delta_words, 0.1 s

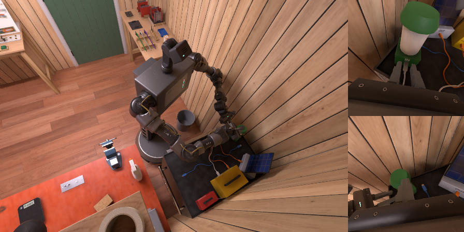R 588 1095 481, 80 56 24, 29 0 -96, 0. L 577 1215 569, 56 62 -56, -71 0 -71, 24. Base. Camera 1280, 8 88 47, 100 -9 0

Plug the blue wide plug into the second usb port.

R left 4 down 33 near 39 cw 2 tipright 1 open 33 L left 5 up 20 near 7 tipnear 1 ccw 1 tipright 1 B500500500
